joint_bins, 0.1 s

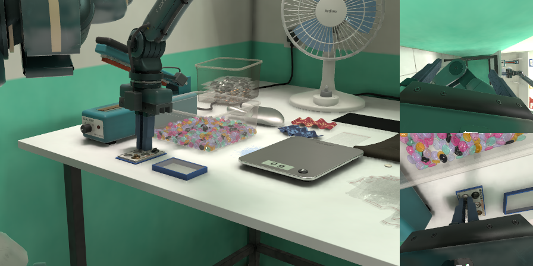R joints -27 120 -10 115 -71 45 81, 332 -415 770, -4 6 -100, -87 -50 0, 7. L joints -10 46 -102 45 64 95 58, 78 343 513, 80 -57 -18, -8 -41 91, 110. Torso joints 286. Base. Camera -788 -144 1125, 91 -32 -28, -33 -94 0

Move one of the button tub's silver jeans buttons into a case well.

128 128 128 128 128 128 128 39 128 128 128 128 128 128 128 255 128 128 128 128
